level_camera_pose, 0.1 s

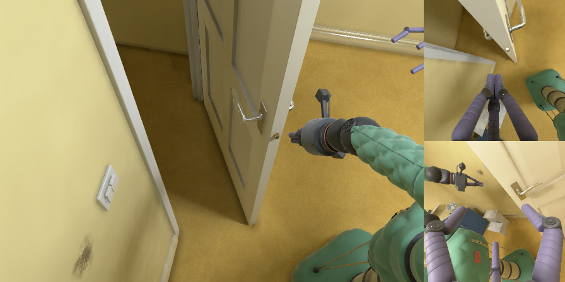R 503 884 701, -87 19 -46, -43 15 89, 102. L 189 903 464, -34 84 43, 86 9 51, 2. Camera 2089, -2 89 45, 100 2 0
R626721425413519454457515589102 L547726366466584543586509551002

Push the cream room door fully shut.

L555726382463584539579507561000
